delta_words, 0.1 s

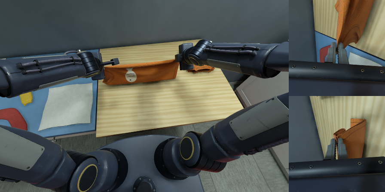R 177 477 498, -10 75 65, 11 66 -74, 5. L -212 477 441, -9 75 65, 11 66 -75, 5. Base. Camera 654, 0 87 50, 100 0 0

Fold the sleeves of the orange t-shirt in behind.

R right 4 down 25 near 21 tipaway 0 open 2 L right 3 down 25 near 22 tipaway 0 open 2
